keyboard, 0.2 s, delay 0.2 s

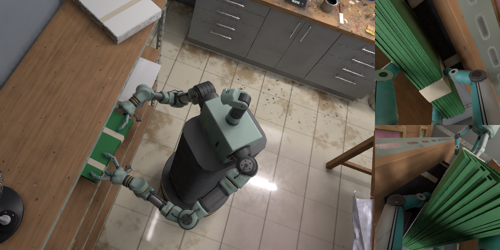R -172 1582 735, -64 22 -73, -14 -98 -17, 90, tips 0 -22 141, 61 37 146, -55 35 147. L -211 1586 494, -89 8 45, 7 100 -4, 86, tips 0 21 141, 56 -37 147, -55 -35 146. Camera 2428, 13 89 43, 99 -15 0

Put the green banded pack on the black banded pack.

R> z33 thumb 0 -34 5 index 6 2 0 middle -8 3 0 L> z35 thumb 0 34 4 index 11 -4 -1 middle -9 -5 0
